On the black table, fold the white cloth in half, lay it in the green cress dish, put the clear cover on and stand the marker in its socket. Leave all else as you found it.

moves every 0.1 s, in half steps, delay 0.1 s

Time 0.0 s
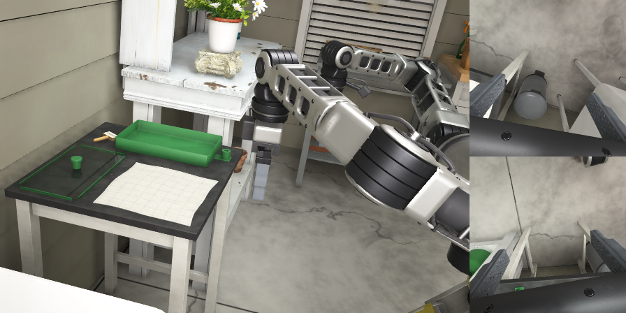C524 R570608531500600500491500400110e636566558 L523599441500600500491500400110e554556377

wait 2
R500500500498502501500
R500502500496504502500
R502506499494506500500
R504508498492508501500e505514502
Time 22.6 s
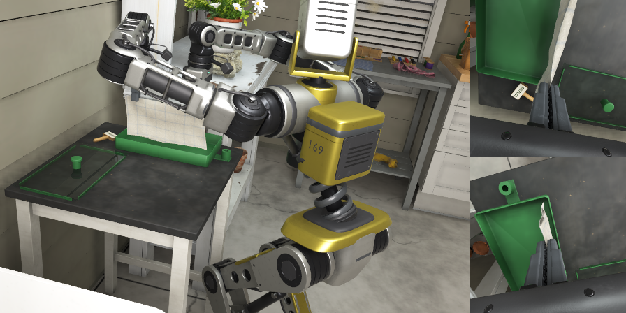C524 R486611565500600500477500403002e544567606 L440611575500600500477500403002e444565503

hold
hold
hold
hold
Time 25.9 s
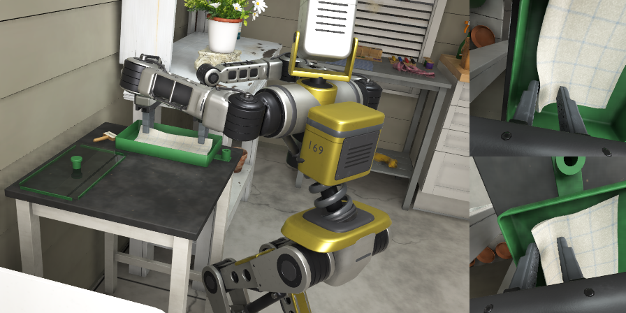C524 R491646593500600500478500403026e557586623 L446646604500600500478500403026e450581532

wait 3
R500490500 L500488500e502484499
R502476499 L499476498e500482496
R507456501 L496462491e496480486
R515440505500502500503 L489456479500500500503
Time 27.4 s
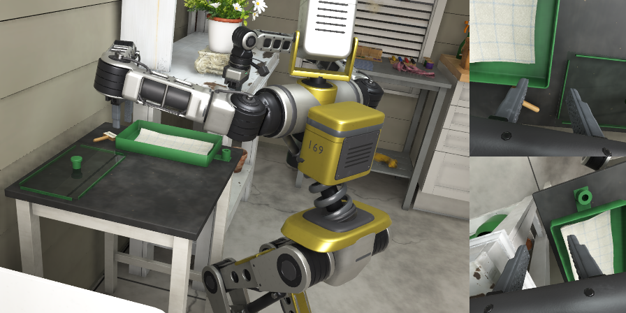C524 R517614601491599505465502406052e586568635 L428631569499600501461500408052e441576495

R593456535507524517500 L441500386498532501500e509512407
R592458533507524517500 L443498390498532501500e513514417
R584462530505522513500 L449500400498528501500e515514428
R571466524506518510500 L455498415500524500500
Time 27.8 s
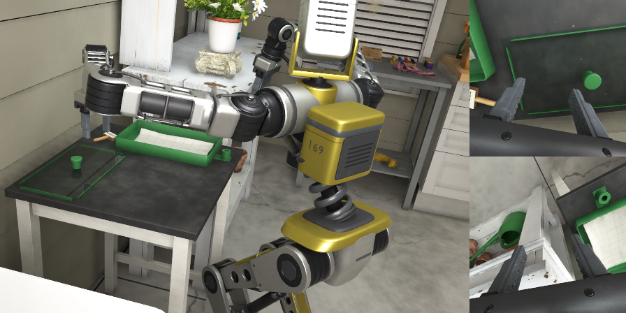C524 R536604608480597513450501413060e611567636 L415631545500600500441500419060e444578477

R552476520504514509500 L467500438498518501500
R531484513502510506500 L478500459498512501500
R516494506 L490500482
L495500493
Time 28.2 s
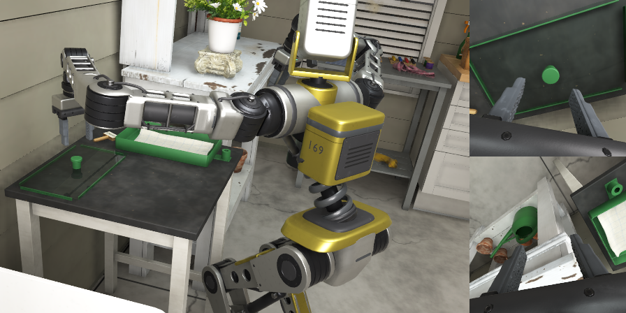C524 R546600611475595517442500418060e620568635 L409631533500600500432500427060e446580471

hold
hold
L501512502500500500497
L501528502
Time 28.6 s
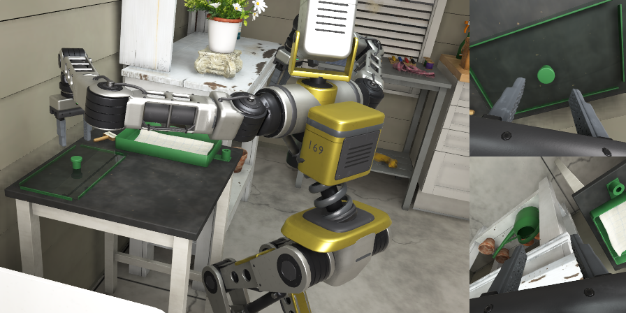C524 R546600611476595517442500418060e620568635 L409631533500600500432500427060e445580471

L501544502500500500496
L501552502499500498493
L501550502
L500542500
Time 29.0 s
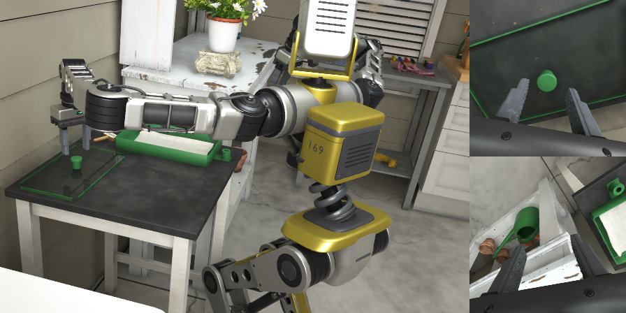C524 R546600611476595517442500418060e620568635 L409640533500600499432500427050e445582472

L500532500
L500522500501500502488
hold
L500502500500500500462
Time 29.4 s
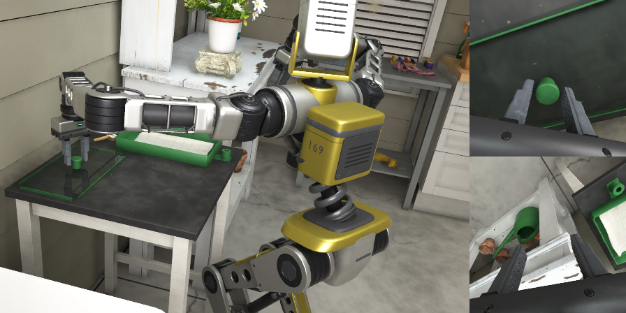C524 R546600611476595517442500418060e620568635 L409646533500600500432500427038e445583471

hold
hold
hold
L500492500
L500482500
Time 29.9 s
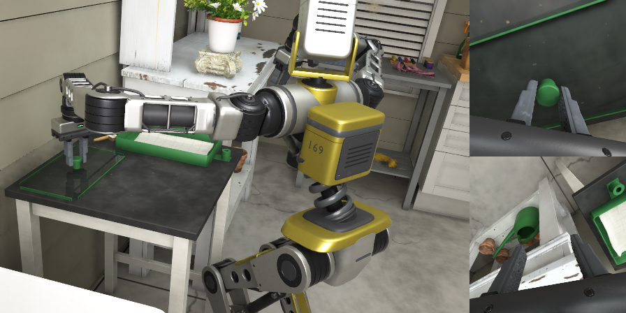C524 R546600611476595517442500418060e620568635 L409646533500600500432500427029e445583472

L500466500
L503454501
L508444508500496500500
L516444513500490500500
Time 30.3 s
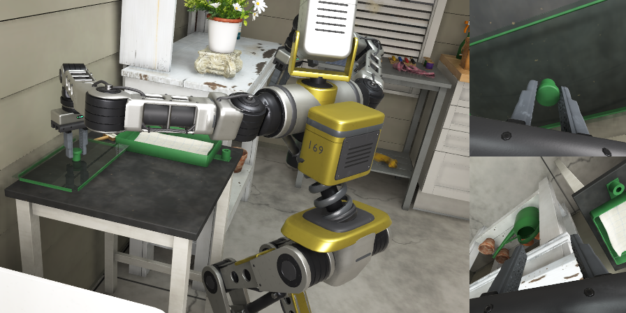C524 R546600611476595517442500418060e620568635 L410637534500600500433500426029e445582471

L530452524500482500500
L543462534500476500500
L555472544500468500500e496482517
L562478550500462500500e495478524
